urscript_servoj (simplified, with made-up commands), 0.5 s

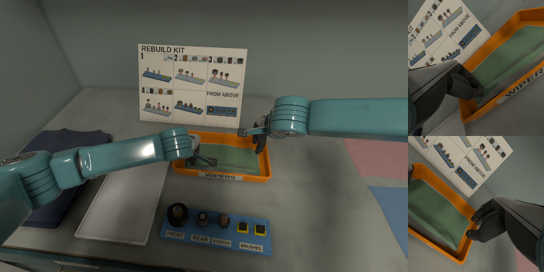R joints 102 28 -109 99 -129 63 -95, 574 -104 107, 0 0 -100, 100 0 0, 25, tips 15 27 125, 21 66 126, 4 67 125. L joints 66 27 -77 98 24 -76 72, 555 92 31, 4 0 -100, -100 0 -4, 0, tips 15 -39 125, 21 -51 126, 4 -49 126. Torso joints 282. Base. Head 7 45. Camera 159 10 540, 71 9 -70, 12 -99 0
right: servoj([1.7797, 0.4895, -1.9103, 1.7194, -2.2439, 1.1054, -1.6553])
right: rq_move(189)
right: set_thumb([0.015, 0.027, 0.125])
right: set_index([0.021, 0.066, 0.126])
right: set_middle([0.004, 0.067, 0.125])
left: servoj([1.1493, 0.4778, -1.3522, 1.7086, 0.4272, -1.3290, 1.2510])
left: rq_move(255)
left: set_thumb([0.015, -0.039, 0.125])
left: set_index([0.021, -0.051, 0.126])
left: set_middle([0.004, -0.049, 0.126])
set_torso([0.282])
set_base([0.000, 0.000, 0.0000])
set_head([0.1211, 0.7791])

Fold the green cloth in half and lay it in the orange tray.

right: servoj([1.7809, 0.4900, -1.9097, 1.7206, -2.2433, 1.1065, -1.6553])
right: rq_move(190)
right: set_thumb([0.015, 0.026, 0.125])
right: set_index([0.021, 0.067, 0.126])
right: set_middle([0.004, 0.066, 0.125])
left: servoj([1.1408, 0.4970, -1.3675, 1.7521, 0.3673, -1.3260, 1.2912])
left: rq_move(254)
left: set_thumb([0.016, -0.052, 0.121])
left: set_index([0.020, -0.041, 0.122])
left: set_middle([0.005, -0.045, 0.124])
set_head([0.1231, 0.7786])
